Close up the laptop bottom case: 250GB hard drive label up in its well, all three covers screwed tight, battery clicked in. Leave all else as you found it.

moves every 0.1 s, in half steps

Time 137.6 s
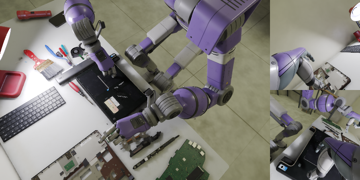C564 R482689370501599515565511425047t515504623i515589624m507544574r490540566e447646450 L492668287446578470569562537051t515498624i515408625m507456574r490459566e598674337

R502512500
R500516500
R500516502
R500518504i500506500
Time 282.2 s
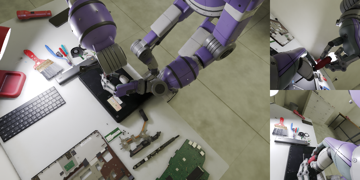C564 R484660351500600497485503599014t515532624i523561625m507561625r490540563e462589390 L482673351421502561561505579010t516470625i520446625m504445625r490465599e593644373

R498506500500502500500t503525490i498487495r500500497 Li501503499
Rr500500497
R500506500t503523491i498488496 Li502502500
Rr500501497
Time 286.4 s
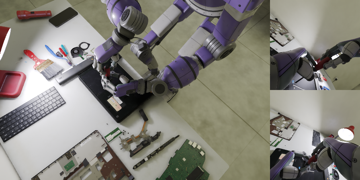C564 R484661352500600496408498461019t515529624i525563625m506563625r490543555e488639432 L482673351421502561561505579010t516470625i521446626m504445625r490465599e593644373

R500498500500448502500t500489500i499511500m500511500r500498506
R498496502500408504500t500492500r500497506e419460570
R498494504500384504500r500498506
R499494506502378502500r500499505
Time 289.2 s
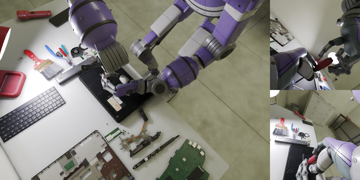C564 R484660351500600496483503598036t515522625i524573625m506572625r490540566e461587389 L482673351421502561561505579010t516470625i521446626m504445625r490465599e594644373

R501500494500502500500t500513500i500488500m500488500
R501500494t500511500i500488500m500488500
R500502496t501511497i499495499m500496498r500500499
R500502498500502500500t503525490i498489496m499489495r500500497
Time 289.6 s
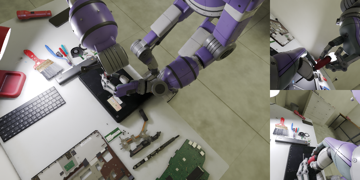C564 R484660350500600496484503599016t515532624i524563625m507563625r490540565e462587389 L483673351421502561561505579010t516470625i521445626m504445625r490466599e594644373

R500504500t505538480i497483492m499483491
Rt505539479i497479491m499480490r500500497
R500504500i497478491m499480490r500500497
R500504500500502500500
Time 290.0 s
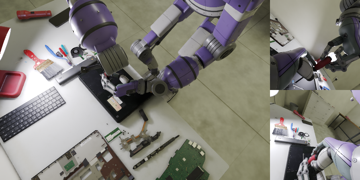C564 R484660351499600497485503599012t514535623i525562625m507563625r490540561e462588388 L482673351421502561561505579010t516470625i521445626m504445625r490465599e593644373

R502506500r500500497
Rt506536480i495482492
Rt507534482i495484493r500501497
R500506500t507533483
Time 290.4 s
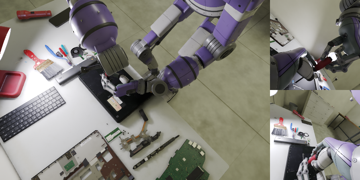C564 R485660351499600497485503599011t514536623i525560624m505564625r490540559e462588388 L482673351421502561561505579010t516470625i521446626m504445625r490466599e593644373

Rt506532484m500480491r500501498
hold
R500506500498508500500t506531485i496484494m500481491r500501499
R498506502498550498500t506530485
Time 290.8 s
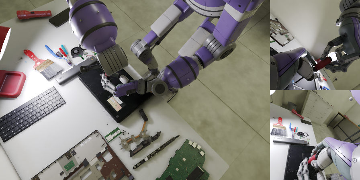C564 R485660351499600496491503600011t515536623i526561625m507564625r490542556e462588389 L482673351421502561561505579010t516470625i521446626m504445625r490465599e593644373

R496506504498596496500t505530486i495485494r500501499e480522534
R496506504499620494500t505529487m498482492
R496508504499622494500e461524564
R498508504498622496500e456522578
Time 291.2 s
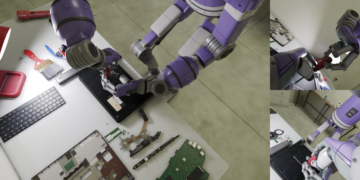C564 R484660351499600496568503573011t515535623i524561625m504563625r490543556e457592398 L482673351421502561561505579010t516470625i521446626m504445625r490465599e593644373

R497506506498622496500e456522594
R497506506499624494500t504532485i497482493m501482492r500501500
R499508506499622494500t504533484m501482491e465516613
R499508506499624494500e470508616
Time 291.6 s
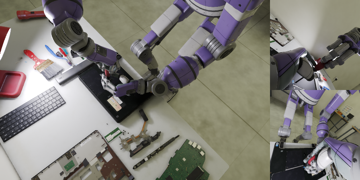C564 R484661352499600496600501493011t516535623i524561625m504562624r490543556e448596419 L482673351421502561561505579010t516470625i521446626m504445625r490465599e593644373

R500508504499624494500e479504610
R500508504499614494500e488506595
R504508504499604494500t503532484e508532585
R506510503499600494500e532570580
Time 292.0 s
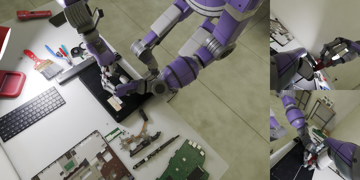C564 R485661352500600496564498423011t516535623i524561625m503562624r490543556e446598439 L482673351421502561561505579010t516470625i521446626m504445625r490465599e593644373

R504512502498602496500e555596570
R502512502500610496500e567600551
R500514500500616498500
R500516498500622498500 Lr500500501
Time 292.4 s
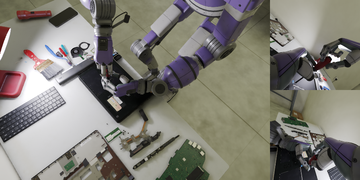C564 R485661352500600496489496401011t513536623i524561625m503563625r490543556e459618448 L483673351421502561561505579010t516470625i521446626m504445625r490466599e593644373

R500516500500622496500t504532484i497482492m502480490
R500514500500624496500t508534482i497484493m502481491e600584444
R500514500502626496500e604570422
R502512500502610496500t513532484i496488495e594550423 Li500501499r500500499
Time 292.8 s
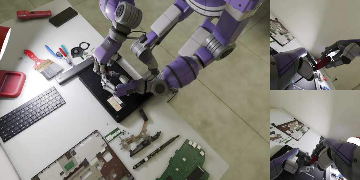C564 R485661351500600495416497445008t503538621i524556623m508566625r490543556e478634438 L482673351421502561561505579010t516470625i521444626m504445625r490465600e593644373

R502512502502566498500t517531485i497490496m497477490e559528452 Li500503499
Re522510482 Li500504498
Rt520530486i497493498m498478491
R502510502502502500500t521529486m500480491 Li499504499
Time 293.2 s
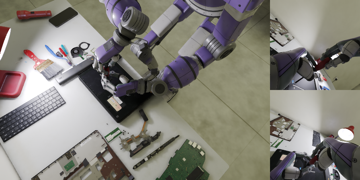C564 R485661351499600495408497461007t503538621i524556623m504565625r490543556e485638431 L482673351421502561561505579010t516470625i521446625m504445625r490466599e593644373

hold
Rt521527488i498493497m501481492
Rt520526488m501482492
Rt520525489 Li500502500
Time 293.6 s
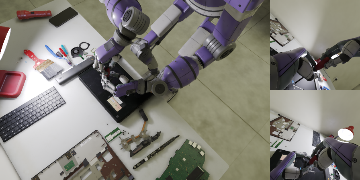C564 R485661351499600495408497462009t506538622i525558624m505565625r490543556e486638431 L482673351421502561561505579009t516470625i520446625m504445625r490466599e593644373

hold
Rt518526488i496490496 Li501501499
Rt517527487i496488495m501481492 Li502499500
Rt517529486i496487495 Li502496500
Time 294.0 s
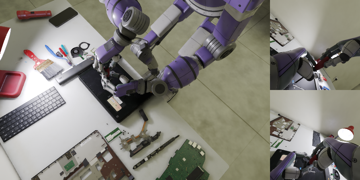C564 R485661351499600495408497462009t509538622i524559624m504565625r490543556e486638431 L482673351421502561561505579010t516470625i522445626m504445625r490466599e593644373

Rt517531485i496485494m501480491 Li501498500
Rt517531484m501479490 Li499499499
R500512504 Li499502500
Li499502500
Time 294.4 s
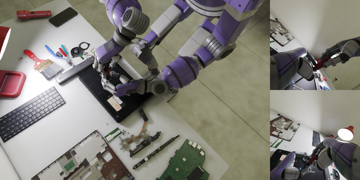C564 R485661351499600495408497462010t510538622i525560625m505565625r490543556e486638431 L483673351421502561561505579011t516470625i522443626m504445625r490466599e593644373

hold
Rt516530485 Li499503499
Li499504499
Li499505499
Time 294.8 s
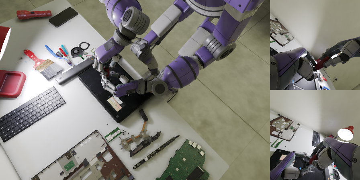C564 R485661351499600495408497462010t511538622i525560625m505565625r490543556e486638431 L482673351421502561561505579010t516470625i521445626m504445625r490466599e593644373

Li499505499
Li500505498
hold
Li501501499
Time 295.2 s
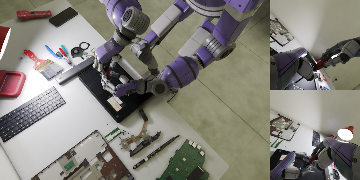C564 R485661351499600495408497462010t512537622i525561625m505565625r490543556e486638431 L482673351421502561561505579009t516470625i521447625m504445625r490466599e593644373

Li501500499
Li501500499
hold
R500512502 Li500501500
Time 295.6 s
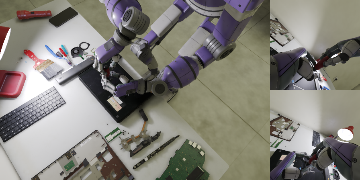C564 R485661351499600495408497462010t513537622i525561625m505565625r490543556e486638431 L482673351421502561561505579010t516470625i522445625m504445625r490466599e593644373

Li499501501
Li498504500
Li497504500
Li498504499
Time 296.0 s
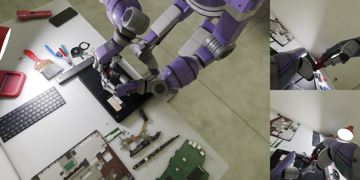C564 R485661351499600495408497462010t513537622i525561625m505565625r490543556e486638431 L482673351421502561561505579010t516470625i520446626m504445625r490466599e593644373

hold
Li502500500
Rt511530485i496482493 Li504496501
Li504492501
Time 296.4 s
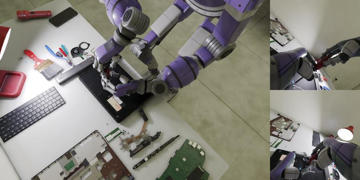C564 R485661351499600495408497462010t514537623i526561625m506565625r490543556e486638431 L482673351421502561561505579011t516470625i522444627m504445625r490466599e593644373

Li505492501
R500512502502508498500 Li501499499
R502512500502526496500 Li498505499
R502512498502538496500t509529486 Li497507499
